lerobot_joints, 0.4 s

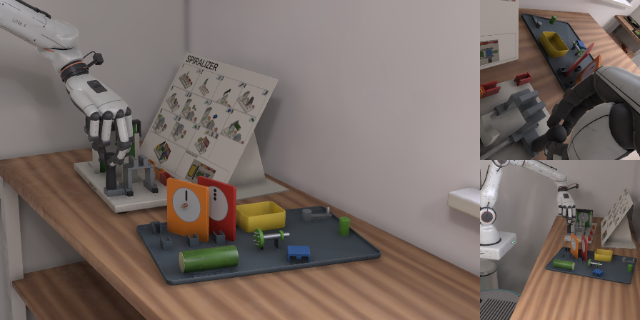R joints -36 13 103 -64 87 85, 553 189 937, 0 0 -100, 49 -87 0, 18, tips 22 46 176, 35 86 178, 8 85 177, -15 61 80, -31 59 72. Torso joints 416. Base. Camera 74 -1493 1450, 42 86 -29, 90 -43 2
{"j1.pos": -35.7, "j2.pos": 12.9, "j3.pos": 103.0, "j4.pos": -64.0, "j5.pos": 87.2, "j6.pos": 85.5, "grip.pos": 13, "thumb_x.pos": 21.6, "thumb_y.pos": 46.3, "thumb_z.pos": 175.7, "index_x.pos": 34.5, "index_y.pos": 85.8, "index_z.pos": 177.8, "middle_x.pos": 8.4, "middle_y.pos": 85.0, "middle_z.pos": 177.2, "ring_x.pos": -14.7, "ring_y.pos": 61.2, "ring_z.pos": 79.7, "little_x.pos": -31.2, "little_y.pos": 59.3, "little_z.pos": 72.5, "t1.pos": 415.7, "forward.pos": 0.0, "left.pos": 0.0, "turn_left.pos": 0.0}

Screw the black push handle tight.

{"j1.pos": -34.8, "j2.pos": 21.5, "j3.pos": 91.8, "j4.pos": -65.3, "j5.pos": 106.2, "j6.pos": 92.8, "grip.pos": 2, "thumb_x.pos": 24.7, "thumb_y.pos": 73.4, "thumb_z.pos": 165.9, "index_x.pos": 31.0, "index_y.pos": 69.7, "index_z.pos": 172.0, "middle_x.pos": 7.7, "middle_y.pos": 72.7, "middle_z.pos": 172.3, "ring_x.pos": -15.0, "ring_y.pos": 61.7, "ring_z.pos": 79.3, "little_x.pos": -30.2, "little_y.pos": 58.8, "little_z.pos": 73.0, "t1.pos": 415.5, "forward.pos": 0.0, "left.pos": 0.0, "turn_left.pos": 0.0}
